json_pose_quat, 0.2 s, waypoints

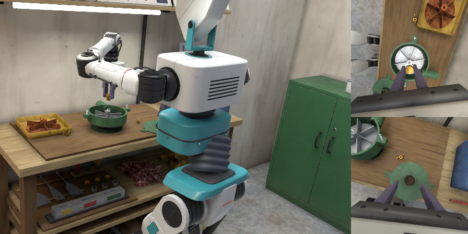R 384 -195 96, 34 2 -94, 5 -100 0, 77. L 540 40 173, 0 0 -100, 97 25 0, 26. Base. Camera -802 1047 708, 63 -70 -34, -71 -70 12
{"right": {"position": [0.384, -0.195, 0.096], "rotation": [0.006, -0.984, -0.023, -0.175], "gripper": 0.077}, "left": {"position": [0.540, 0.040, 0.173], "rotation": [0.001, -0.612, -0.791, 0.001], "gripper": 0.026}, "base": [0.000, 0.000, 0.000]}

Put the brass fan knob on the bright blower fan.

{"left": {"position": [0.540, 0.040, 0.165], "gripper": 0.000}}
